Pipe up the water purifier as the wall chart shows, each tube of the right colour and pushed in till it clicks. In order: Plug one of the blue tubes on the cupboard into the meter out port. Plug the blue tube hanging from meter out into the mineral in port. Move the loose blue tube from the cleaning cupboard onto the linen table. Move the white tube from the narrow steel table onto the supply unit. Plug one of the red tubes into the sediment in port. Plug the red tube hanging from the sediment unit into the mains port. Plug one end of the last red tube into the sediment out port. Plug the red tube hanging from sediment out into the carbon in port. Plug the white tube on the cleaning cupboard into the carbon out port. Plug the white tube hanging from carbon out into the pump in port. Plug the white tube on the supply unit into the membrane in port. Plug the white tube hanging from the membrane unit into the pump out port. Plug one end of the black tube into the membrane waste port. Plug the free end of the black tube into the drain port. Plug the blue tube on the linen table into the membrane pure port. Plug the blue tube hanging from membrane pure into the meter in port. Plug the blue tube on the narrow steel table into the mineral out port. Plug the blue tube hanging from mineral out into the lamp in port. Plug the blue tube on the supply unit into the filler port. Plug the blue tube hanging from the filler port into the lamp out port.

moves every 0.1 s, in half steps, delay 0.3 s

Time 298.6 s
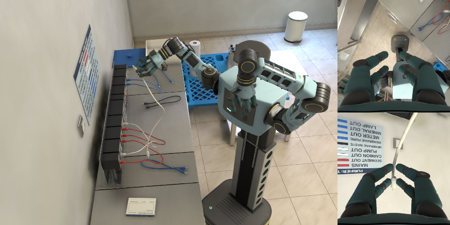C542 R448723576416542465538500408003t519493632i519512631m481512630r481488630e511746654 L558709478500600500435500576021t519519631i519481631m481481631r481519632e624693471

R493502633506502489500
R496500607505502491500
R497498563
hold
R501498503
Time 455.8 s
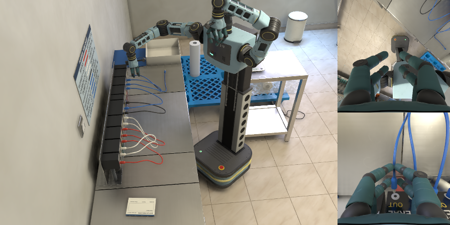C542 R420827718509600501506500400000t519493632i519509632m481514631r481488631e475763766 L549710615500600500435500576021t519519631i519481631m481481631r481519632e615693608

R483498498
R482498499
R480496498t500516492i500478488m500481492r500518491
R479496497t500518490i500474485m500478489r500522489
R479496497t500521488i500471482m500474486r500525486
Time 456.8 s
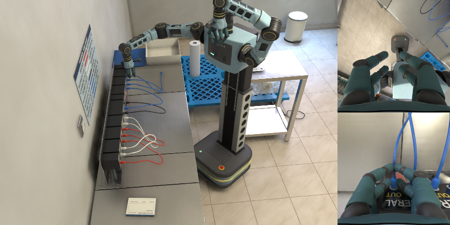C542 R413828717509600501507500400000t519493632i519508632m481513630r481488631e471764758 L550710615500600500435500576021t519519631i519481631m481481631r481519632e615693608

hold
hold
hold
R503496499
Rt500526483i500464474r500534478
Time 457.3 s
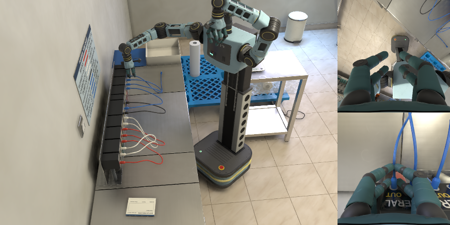C542 R413828717509600501506500400000t519493632i519508632m481513630r481488631e471764759 L549710615500600500435500576021t519519631i519481631m481481631r481519632e615693608

Rt500518489i500473483m500475486r500525486
Rt500500496i500495495m500493496r500507496
Rt500487499i500511499m500507500r500493500
Rt500486500i500514500m500509501r500491501
Rt500487501i500515501m500509501r500490501
R504498500t500494501i500508501m500505501r500494501
Rt500499500i500502500r500498500
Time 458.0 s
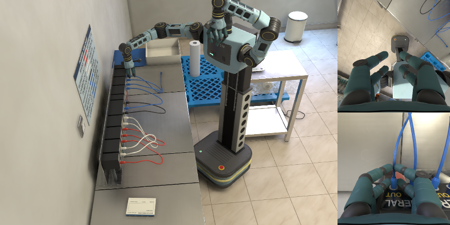C542 R413828717508600501506500400008t519487630i519511630m481515630r481485630e471764759 L549710615500600500435500576021t519519631i519481631m481481631r481519632e616693608

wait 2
Rm500499500
hold
R504494500
R513470501
R528444504500504500500
R553432520499522502500
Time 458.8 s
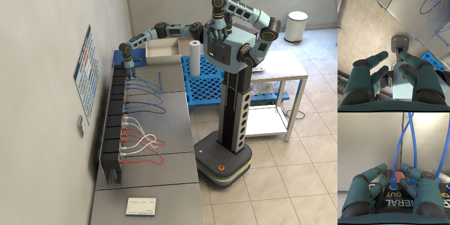C542 R413827717508600501507500400026t519479631i519521631m481521631r481479631e471764759 L549710615500600500435500576021t519519631i519481631m481481631r481519632e616693608

R578440541499546502500
R593466572501566503500
R596492594501578503500
R599510607501582503500
R597518611500584500500
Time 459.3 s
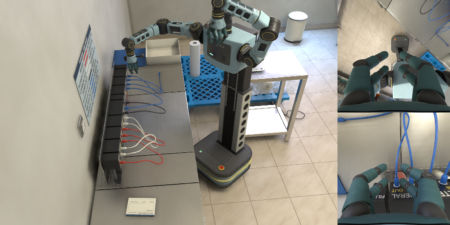C542 R421818720507600499494500400026t519479631i519521631m481521631r481479631e476759769 L549710615501600500435500576021t519519631i519481631m481481631r481519632e616693608

R594530607500586500500e606442565
R589544599502586501500
R580568590502586501500
R572590581503584499500
R565604573503584499500
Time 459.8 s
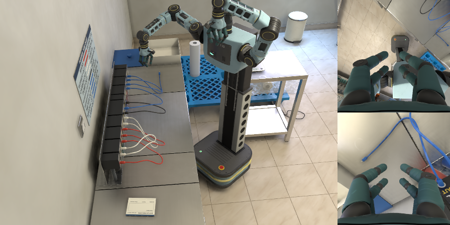C542 R441819742502600497437499422026t519479631i519521631m481521631r481479631e499744789 L549710616500600500435500576021t519519631i519481631m481481631r481519632e615693608

R561606568504580500500
R554594560504562502500
R545576550502538501500
R529544530502518501500
R516518513
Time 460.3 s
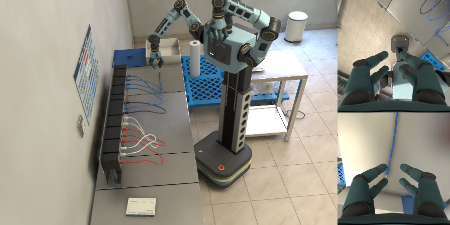C542 R457840760500600499403500477026t519479631i519521631m481521631r481479631e509738793 L549710615500600500435500576021t519519631i519481631m481481631r481519632e615693608

hold
hold
hold
R490516497500502500500
R481534497500504500500
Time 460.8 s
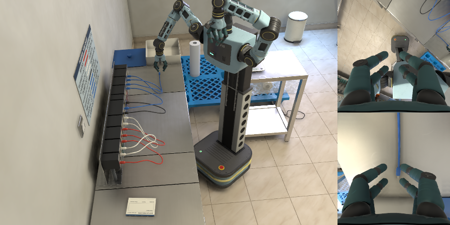C542 R463850766499600500400499495026t519479631i519521631m481521631r481479631e508738792 L549710615500600500435500576021t519519631i519481631m481481631r481519632e615693608

R479548497501504498500
R483552498
R492554498500502500500
R498552499
R503534499
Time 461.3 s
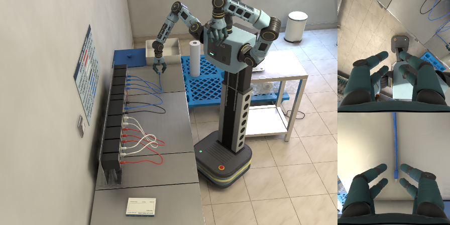C542 R460855766500600500400500497026t519479631i519521631m481521631r481479631e504742791 L550710615500600500435500576021t519519631i519481631m481481631r481519632e615693608

hold
Rm500501500
hold
hold
Rt500506500i500493500m500493500r500507500
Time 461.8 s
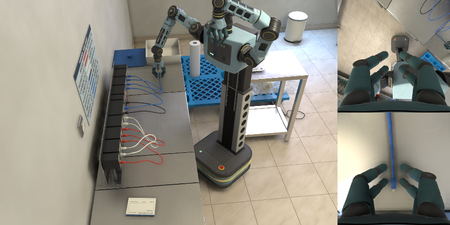C542 R459863766500600500400500498026t519479631i519521631m481521631r481479631e498747789 L550710615500600500435500576021t519519631i519481631m481481631r481519632e615693608

Rt499511500i500493501m500490498r500510498
Rt499512501
Rt499512500m500494499
Rt500507500m500496499r500505499
Rt501500500i500498500m500494499r500506499
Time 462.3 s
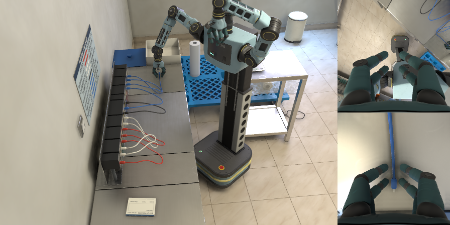C542 R459863766500600500400500498019t519484631i519519631m481517631r481483631e498747789 L550710615500600500435500576021t519519631i519481631m481481631r481519632e615693608

Rt501490499
hold
hold
Rt500497501
Rt500500501
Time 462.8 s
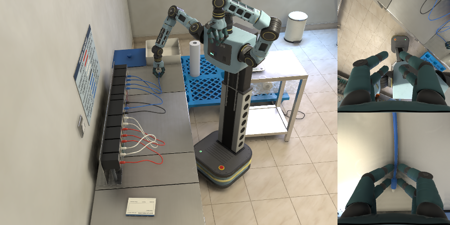C542 R459863766499600499400499498008t519492631i519516631m481514630r481487630e498747789 L550710615500600500435500576021t519519631i519481631m481481631r481519632e615693608

hold
Rt499501500
Rt499502501r500507498
Rt500505500i500495500m500501500r500498500
hold
Rt500505500
Rt500505500i500495500
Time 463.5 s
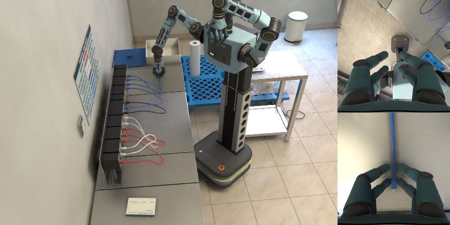C542 R459863766500600499400500498015t518485631i519517631m481514631r481487631e498747789 L550710615500600500435500576021t519519631i519481631m481481631r481519632e615693608

Rt500505500i500495500r500499500
Rt500505500i500495500
Rt500505500i500495500m500501500
Rt500505500r500499501
Rt500506500i500494500
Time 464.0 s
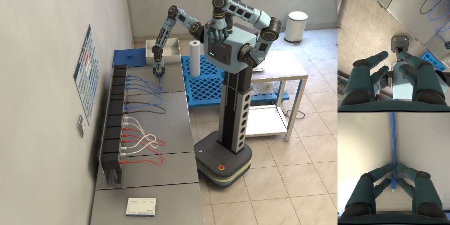C542 R459863766500600499400500498004t518492631i519512631m481515631r481485631e498747789 L550710615500600500435500576021t519519631i519481631m481481631r481519632e615693608

Rt500503499i500496499
Rt500507497i500490496m500493498r500507498
Rt500512494i500482492m500485495r500515494
Rt500516492i500477489m500480492r500520491
hold
hold
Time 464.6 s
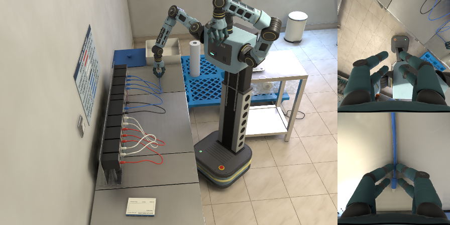C542 R459863766500600499400500498003t518493632i519513632m481516631r481485631e498747789 L550710615500600500435500576021t519519631i519481631m481481631r481519632e615693608

hold
R498476499e519492511
R501438494503498499500
R504396480502488501500
R515372465500476500500
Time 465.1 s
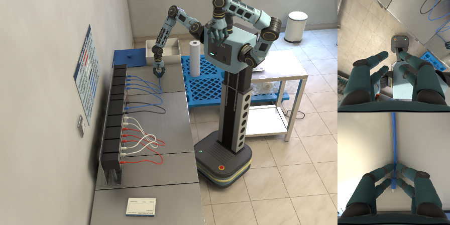C542 R460863766500600499400500497003t518493632i519512632m481513630r481487630e498747789 L550710615500600500435500576021t519519631i519481631m481481631r481519632e615693608

R521362454500464500500
R522364448501454498500
R519372440501446498500e547476510
R515384428501442498500
R508418404501442498500
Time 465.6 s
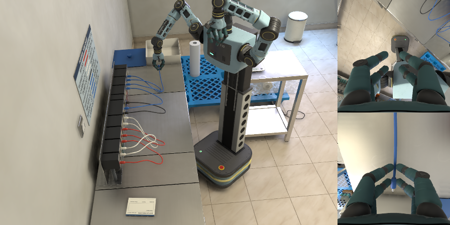C542 R461839759500600500402500482003t518493632i519512632m481512630r481487630e510738793 L550710615500600500435500576021t519519631i519481631m481481631r481519632e615693608

R501452379501442498500
R497478361501444498500
R493490355500444500500
R492496354498446499500
R493496355498446499500
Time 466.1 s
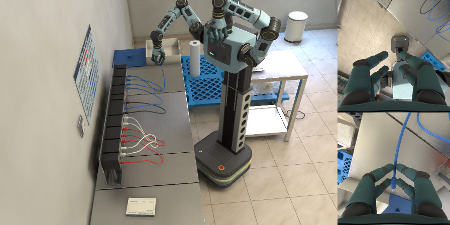C542 R462820739500600501419501442003t518493632i519512632m481512630r481487630e511737793 L550710616500600500435500576021t519519631i519481631m481481631r481519632e615693608

R491496355497448501500
R488496356499448502500
R477500359499446502500
R467502361499446502500e429564376
R457504362497446501500
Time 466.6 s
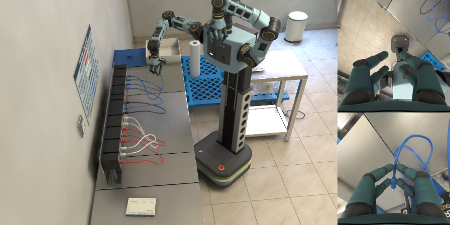C542 R459819707501600502449502414003t519493632i519512632m481512630r481487630e485753779 L549710615500600500435500576021t519519631i519481631m481481631r481519632e615693608

R451504365498446504500
R446508370498446504500
R440516378498448504500
R422530397498462504500
R405542420498478504500
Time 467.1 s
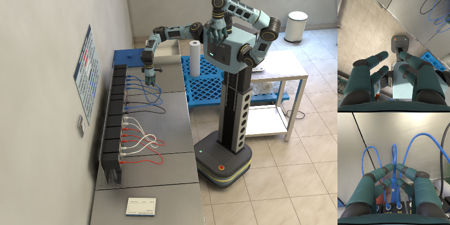C542 R449820675500600502489502401003t519493632i519512632m481513630r481488630e469767751 L549710615500600500435500576021t519519631i519481631m481481631r481519632e615693608

R404540451498490504500
R414532478
R443518496
hold
hold
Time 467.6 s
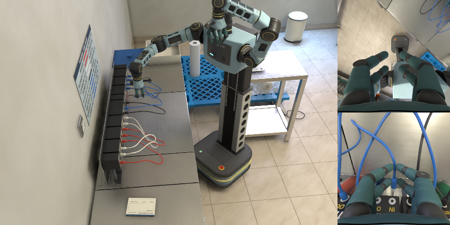C542 R430827656501600502512502401003t519493632i519512632m481514631r481489629e467771724 L549710615500600500435500576021t519519631i519481631m481481631r481519632e616693608

R498498504
hold
hold
hold
hold
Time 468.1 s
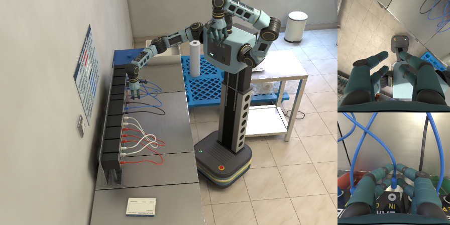C542 R425829656499600501512501401002t519493632i519512632m481514631r481489629e467771719 L550710615500600500435500576021t519519631i519481631m481481631r481519632e616693608

R503500504
hold
hold
hold
hold
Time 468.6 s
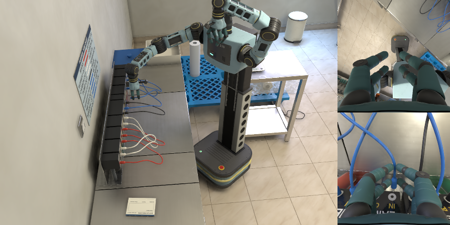C542 R424829656499600501512501401002t519493632i519512632m481514631r481489629e467771720 L549710615500600500435500576021t519519631i519481631m481481631r481519632e616693608

hold
hold
hold
R502498501
hold
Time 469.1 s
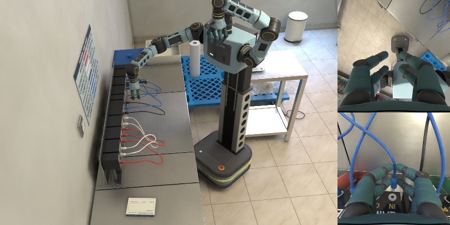C542 R424829656499600501512501401002t518493632i519512632m481514631r481489629e467771720 L549710615500600500435500576021t519519631i519481631m481481631r481519632e616693608

hold
hold
hold
hold
hold
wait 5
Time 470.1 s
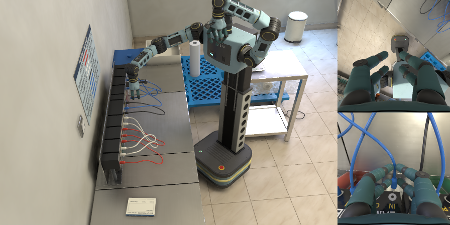C542 R424829656499600501512501401003t518493632i519512632m481514631r481489629e467771720 L550710615500600500435500576021t519519631i519481631m481481631r481519632e616693608

hold
hold
hold
hold
hold
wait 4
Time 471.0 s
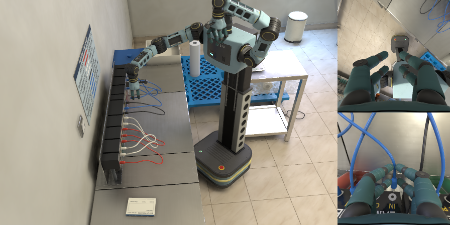C542 R424829656499600501512501401002t518492632i519511631m481514631r481489629e467771720 L550710615500600500435500576021t519519631i519481631m481481631r481519632e616693608

hold
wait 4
R493494501498502499500t500519490i500475487m500478489r500519491
R483490502496504498500t500526484i500465477m500468480r500529482
R478490502t500527482i500464475m500466478r500531480
R479492500t500528482i500464475
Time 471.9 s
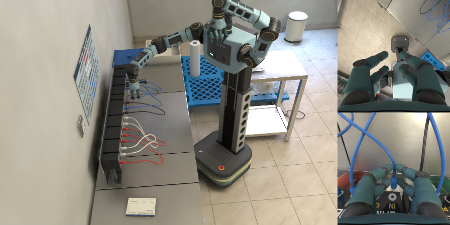C542 R424829656499600501512501401002t518492632i519511631m481514631r481489629e467771720 L550710615500600500435500576021t519519631i519481631m481481631r481519632e616693608

R480496498
R482498499
R482498499
R479498500
R478500499
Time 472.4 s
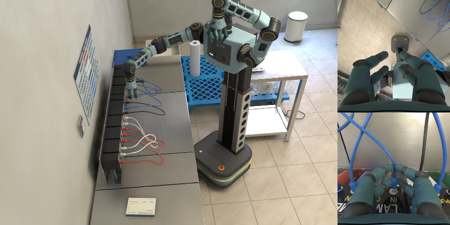C542 R420828656500600500510500401001t518492632i519510631m481513631r481490629e467770716 L549710615500600500435500576021t519519631i519481631m481481631r481519632e616693608

R476500498
R479500500
R487500499
R493500501
R500500500
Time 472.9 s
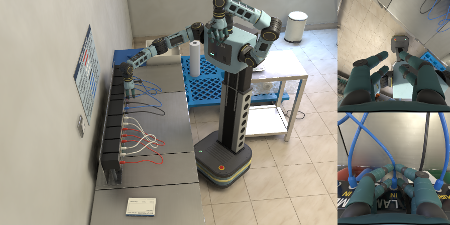C542 R416828656501600500510500401001t518493632i519510631m481513631r481490629e468768711 L551710615500600500435500576021t519519631i519481631m481481631r481519632e615693608

R502500501
hold
hold
hold
hold
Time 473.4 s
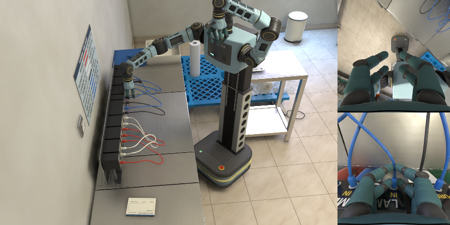C542 R416828656500600500510500400001t518493632i519510631m481513631r481490629e468769712 L550710615500600500435500576021t519519631i519481631m481481631r481519632e615693608

Rt500527483
Rt500518489i500474485m500475486r500522488
Rt500501496i500494496m500492496r500504498
Rt500488499i500509500m500506500r500491502
Rt500487499i500512500m500508500r500489501
Rt500487500i500515501m500509500r500489501
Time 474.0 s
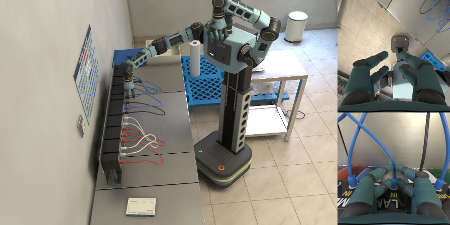C542 R416828656500600500510500400002t518492632i519510631m481514631r481489629e468769712 L550710615500600500435500576021t519519631i519481631m481481631r481519632e615693608

Rt500494500i500508501m500505501r500493501
Rt500499500i500502500r500498500
Ri500499500r500501500
Ri500499500m500499500r500501500
hold
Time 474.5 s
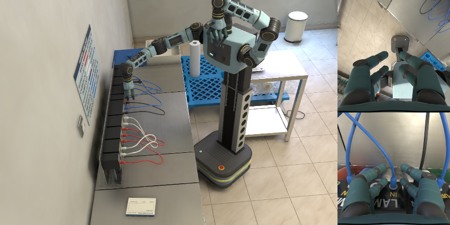C542 R416828656500600500510500400028t518477631i519522631m481522631r481478631e468769712 L549710615500600500435500576021t519519631i519481631m481481631r481519632e616693608

hold
R504494502
R512470502
R523444504
R538432505e489478537
R547436506
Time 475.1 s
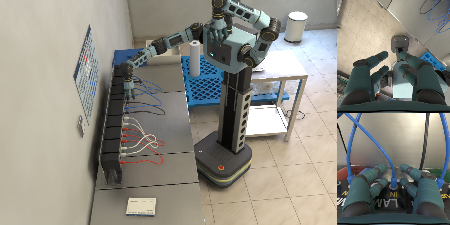C542 R416828656500600500510500400026t518478631i519521631m481521631r481479631e468769713 L549710615500600500435500576021t519519631i519481631m481481631r481519632e616693608

R538456505
hold
hold
hold
hold
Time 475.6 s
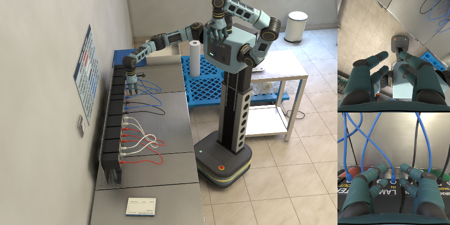C542 R423816656499600499510500401026t518478631i519521631m481521631r481479631e466765720 L550710615500600500435500576021t519519631i519481631m481481631r481519632e616693608

hold
B502502500
B504505500
B507509500
B510514500
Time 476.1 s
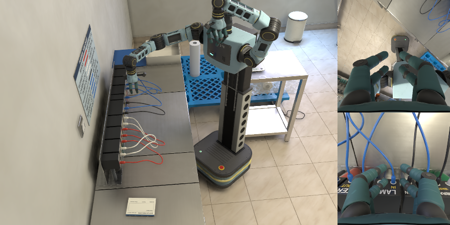C542 R423815656500600500510500400026t518478631i519521631m481521631r481479631e466765721 L549710615500600500435500576021t519519631i519481631m481481631r481519632e616693608

B513518500
B516521500
B519524500
B522528499
B524531499
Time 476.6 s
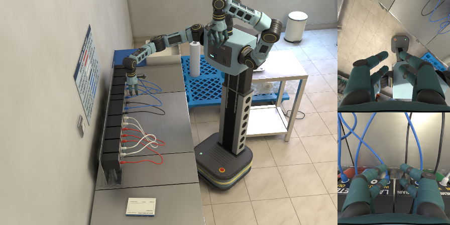C542 R424815649500600500510500400026t518478631i519521631m481521631r481479631e466765713 L550710608500600500435500576021t519519631i519481631m481481631r481519632e616693601

B527534500
B529538500
B531541500
B533543500
B535546500
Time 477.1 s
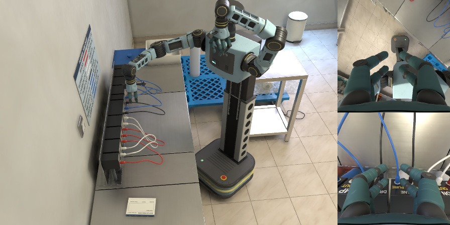C542 R424815629500600499510499400026t518478631i519521631m481521631r481479631e467765693 L550710588500600500435500576021t519519631i519481631m481481631r481519632e617693581

B537548499
B539550499
B541552500
B542554500
B542555499
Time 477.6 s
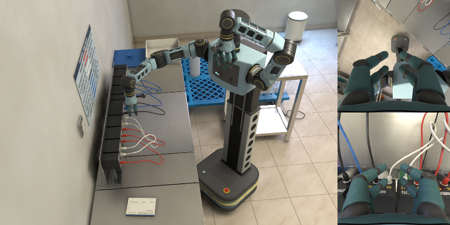C542 R426815599500600500510500400026t518478631i519521631m481521631r481479631e469765662 L552710557500600500435500576021t519519631i519481631m481481631r481519632e618693550

B543556499
B544557500
B545558500
B545559499
R503498499 B545559499
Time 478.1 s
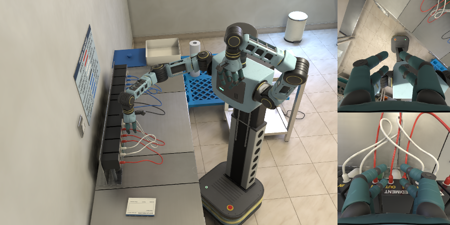C542 R428815561500600500509500400026t518478631i519521631m481521631r481479631e470765625 L554710519500600500435500576021t519519631i519481631m481481631r481519632e620693512

B545558500
B544557500
B544557499
B543556499
B542555500
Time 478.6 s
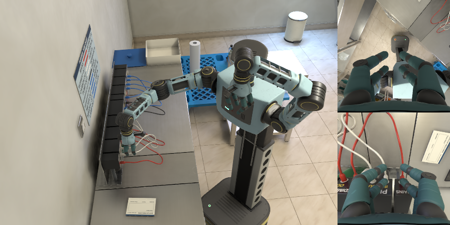C542 R430815520500600500509500400026t518478631i519521631m481521631r481479631e472765584 L555710478500600500436500576021t519519631i519481631m481481631r481519632e621693471

B541554500
B540552500
B539550500
B537548499
B535545499
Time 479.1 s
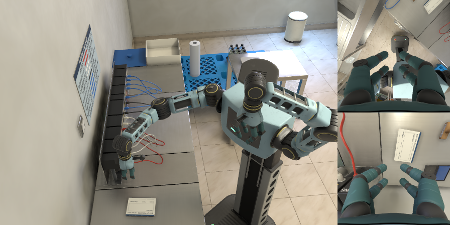C542 R431815481500600500509500400026t518478631i519521631m481521631r481479631e474765545 L557710439500600500436500577021t519519631i519481631m481481631r481519632e623693432

B533543500
B531540500
B529537499
B526534500
B523531500
